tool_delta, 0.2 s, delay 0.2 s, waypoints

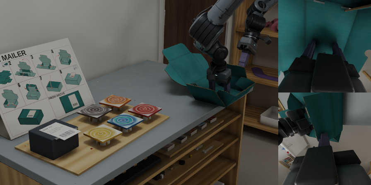R 456 583 1828, -32 85 -41, 53 52 67, 0. L 361 690 1779, 16 97 20, 79 0 -62, 60. Base. Camera 1548, 0 36 93, 100 -1 0

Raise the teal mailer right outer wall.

R499515487498500500500 L497502506500500500499 B500500500
